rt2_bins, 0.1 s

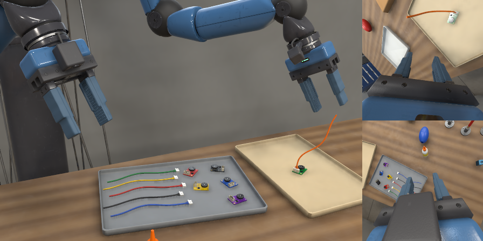R 514 -138 205, 56 10 -82, 14 -99 -3, 50. L 625 381 139, 47 16 -87, -86 -14 -49, 50. Base. Camera 1019 -391 455, -69 60 -41, 66 75 1

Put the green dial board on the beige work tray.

1 128 128 128 128 128 128 121 128 128 128 128 128 128 120 128 128 128
